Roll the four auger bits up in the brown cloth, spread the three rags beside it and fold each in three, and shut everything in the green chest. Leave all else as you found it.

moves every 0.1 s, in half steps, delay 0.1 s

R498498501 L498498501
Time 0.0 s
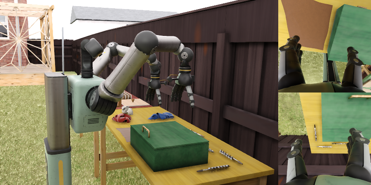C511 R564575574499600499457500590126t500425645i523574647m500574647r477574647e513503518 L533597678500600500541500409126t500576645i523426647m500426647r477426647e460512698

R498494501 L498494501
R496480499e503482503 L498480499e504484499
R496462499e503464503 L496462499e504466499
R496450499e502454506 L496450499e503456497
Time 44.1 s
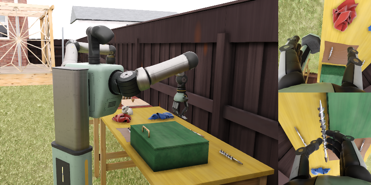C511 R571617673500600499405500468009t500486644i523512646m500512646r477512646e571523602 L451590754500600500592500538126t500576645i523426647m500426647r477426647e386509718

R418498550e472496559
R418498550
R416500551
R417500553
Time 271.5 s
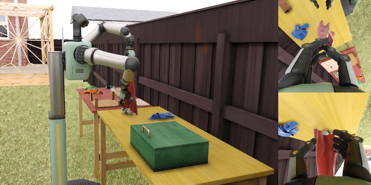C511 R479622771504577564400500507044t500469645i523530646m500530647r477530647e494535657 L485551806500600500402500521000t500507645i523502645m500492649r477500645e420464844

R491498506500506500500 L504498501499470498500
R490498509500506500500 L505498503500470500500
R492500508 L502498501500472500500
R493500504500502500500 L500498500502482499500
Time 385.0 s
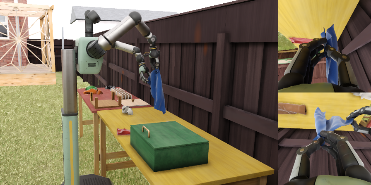C511 R541552801517598507454502589000t500489644i523498645m500506648r477498645e497459729 L525582829530585456593483532000t500508646i523497646m500490649r477502646e438499894

R525516493503504495500 L525486516518496499500
R525516493502504493500 L524486514518496499500
R525516491504506493500 L524486514518494499500
R525516491504506493500e519526495 L522488513518494499500
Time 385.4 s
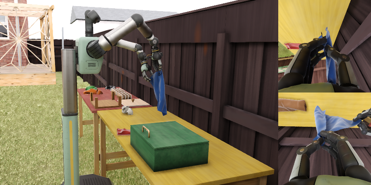C511 R548556800522597509458501591000t500489644i523498645m500506648r477498645e499462728 L531580833532590470592478533000t500508646i523497646m500490649r477502646e443494889

R525518491503504495500e524532496 L523486510518496499500
R523518492503504495500e518528499 L523486508516496500500
R523514494502504493500 L525484510516494498500
R523514492502504493500 L525482508516494498500
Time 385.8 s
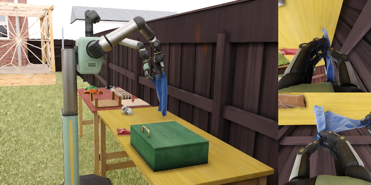C511 R553560799525596510460501592000t500489644i523498645m500506648r477498645e503467726 L536578836533592481591474533000t500507646i523497646m500490649r477502646e448490884

R521512494503504495500 L523480508516496500500
R519510495503504495500 L522482505516496500500
R519510495503504495500 L522480505516496498500
R519508493503504495500 L522480505514496498500
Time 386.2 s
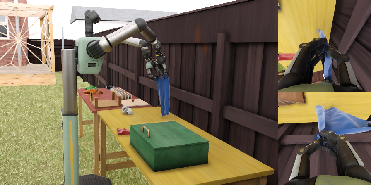C511 R558563798529595511463501593000t500489644i523498645m500506648r477498645e505470726 L542574838535594493589469533000t500507646i523497646m500490649r477502646e453486877

R519506493503502495500e512520499 L521480503514496498500
R517506495503502495500e514524498 L519480501512496499500
R515506494503504495500e513522501 L519478501512496499500
R515502494e509516502 L517478502512498499500
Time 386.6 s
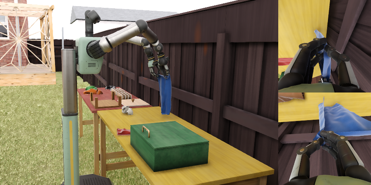C511 R563565797532594512465500594000t500489644i523498645m500506648r477498645e507473725 L547570839535593503588465532000t500507646i523497646m500490649r477502646e457483870

R513500495501502498500 L516480500510498499500
R512500497501502496500 L513480501510496499500
R510500497501502496500 L511482501508496500500
R503498497 L506488500
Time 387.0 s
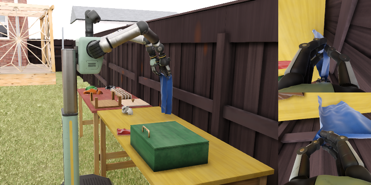C511 R567566796535593512467500594000t500489644i523498645m500507648r477498645e507474724 L551566840536593511587463531000t500507646i523497646m500490649r477501646e460480864

L500494500502500499500
hold
hold
R498498499
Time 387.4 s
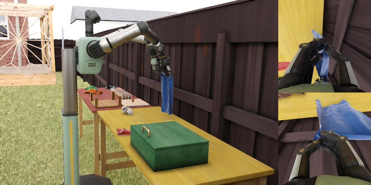C511 R567565796535593512467500594001t500489644i523498645m500507648r477498645e507474724 L552565840535593513587462531000t500507646i523497646m500490649r477501646e461480863

hold
hold
hold
hold
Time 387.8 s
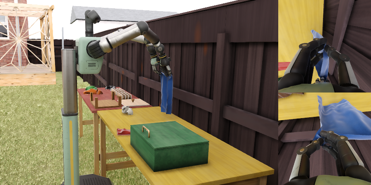C511 R567565796535593512467500594001t500489644i523498645m500507648r477498645e507474724 L552565840536593512587462531000t500507646i523497646m500490649r477501646e461480863

hold
hold
hold
hold
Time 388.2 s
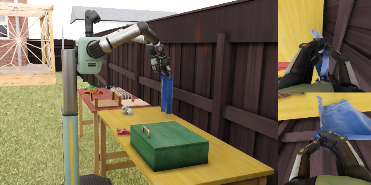C511 R567565796535593512467500594000t500489644i523498645m500507648r477498645e507474724 L552565840536593512587462531000t500507646i523497646m500490649r477501646e461480863

hold
hold
hold
hold
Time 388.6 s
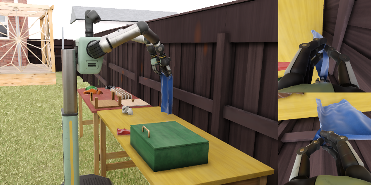C511 R567565796535593512467500594001t500489644i523498645m500507648r477498645e507474724 L552565840536593512587462531000t500507646i523497646m500490649r477501646e461480863

B495498500
B484494501
B470489502
B459485502
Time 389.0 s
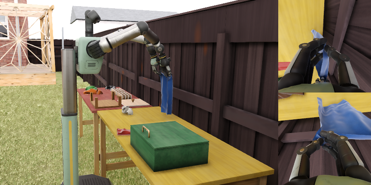C511 R565567795535593512467500594001t500489644i523498645m500507648r477498645e502474720 L549566838535593512588463531000t500507646i523497646m500490649r477501646e455480859

B450482502
B444480502
B444480502
B450482502
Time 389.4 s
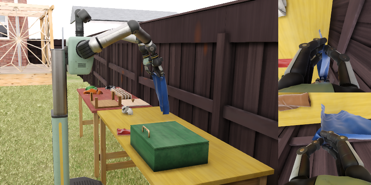C511 R544565779536593513466500594000t500489644i523498645m500507648r477498645e484474705 L528564823536593513587462531000t500507646i523497646m500490649r477501646e436480844

B457484502
B469488501
B482494501
hold
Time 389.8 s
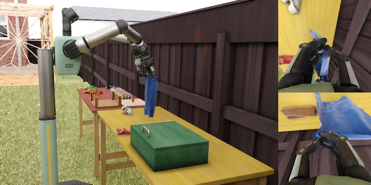C511 R531565768535593513466500594001t500489644i523498645m500507648r477498645e472475697 L515565812535593513587462532000t500507646i523497646m500490649r477501646e424481834

hold
hold
hold
hold
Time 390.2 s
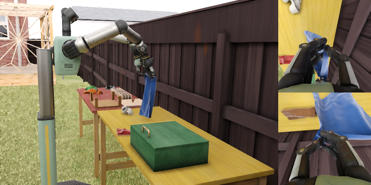C511 R532566770535593513466500594001t500489644i523498645m500507648r477498645e472474697 L516566813535593513587463532000t500507646i523497646m500490649r477501646e424480834

hold
hold
hold
hold
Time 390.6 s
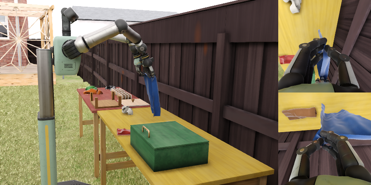C511 R531565769535593513466500594001t500489644i523498645m500507648r477498645e472474696 L515565812536593513587462532000t500507646i523497646m500490649r477501646e424480834

hold
hold
R495496497
hold
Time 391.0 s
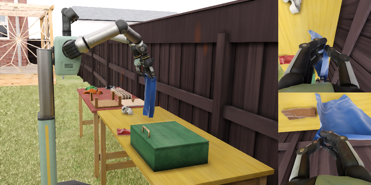C511 R531566769535593513466500594000t500489644i523498645m500507648r477498645e472474696 L515565813535593513587462532000t500507646i523497646m500490649r477501646e424480834

hold
hold
hold
hold
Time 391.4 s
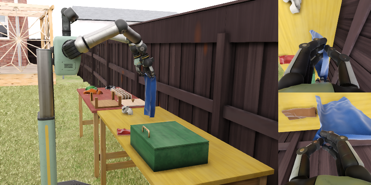C511 R531565769535593513466500594000t500489644i523498645m500507648r477498645e472474696 L515565812535593513587462532000t500507646i523497646m500490649r477501646e424480834

hold
hold
hold
hold
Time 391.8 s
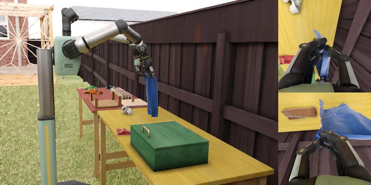C511 R531565769535593513466500594000t500489644i523498645m500507648r477498645e472474696 L515565812535593513587462532000t500507646i523497646m500490649r477501646e424480834

hold
hold
hold
hold
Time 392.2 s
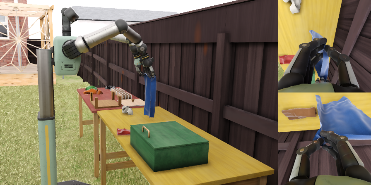C511 R531565769535593513466500594000t500489644i523498645m500507648r477498645e472474696 L515565812535593513587462532000t500507646i523497646m500490649r477501646e424480834

hold
hold
hold
hold
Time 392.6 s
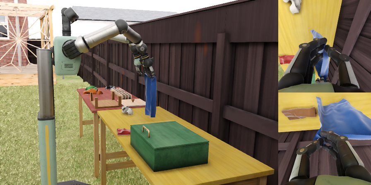C511 R531565769535593513466500594000t500489644i523498645m500507648r477498645e472474696 L515565812535593513587462532000t500507646i523497646m500490649r477501646e424480834

hold
hold
hold
hold
